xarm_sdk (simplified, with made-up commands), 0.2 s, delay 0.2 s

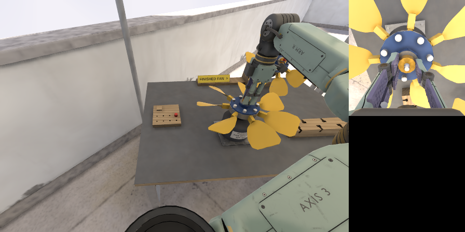R 684 -338 219, 0 0 -100, 99 -12 0, 30. Base. Camera 238 -6 558, 72 -5 -69, -7 -100 0
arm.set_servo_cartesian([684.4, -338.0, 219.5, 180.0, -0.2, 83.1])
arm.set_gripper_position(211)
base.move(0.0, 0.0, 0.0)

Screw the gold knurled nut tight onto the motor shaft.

arm.set_servo_cartesian([684.3, -339.0, 219.5, 180.0, -0.2, 80.8])
arm.set_gripper_position(145)
base.move(0.1, -0.1, 0.0)
